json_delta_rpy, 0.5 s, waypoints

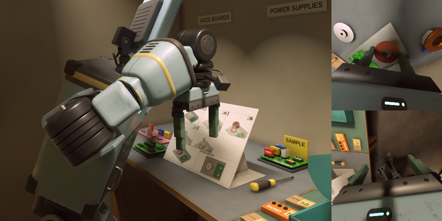R 368 -370 298, 0 0 -100, -57 -82 0, 110. L 310 668 65, 0 0 -100, 14 99 0, 65. Base. Camera 415 -1121 518, -15 97 -20, 99 15 -5

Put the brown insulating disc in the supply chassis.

{"right": {"position": {"x": -0.2, "y": 0.0, "z": 0.1}}, "left": {"position": {"x": 16.8, "y": -4.0, "z": -22.1}, "rotation": {"roll": 0.2, "pitch": -0.5, "yaw": 0.1}, "grip": 0.54}, "base": {"forward": -0.2, "left": 0.0, "turn_left": 0.0}}
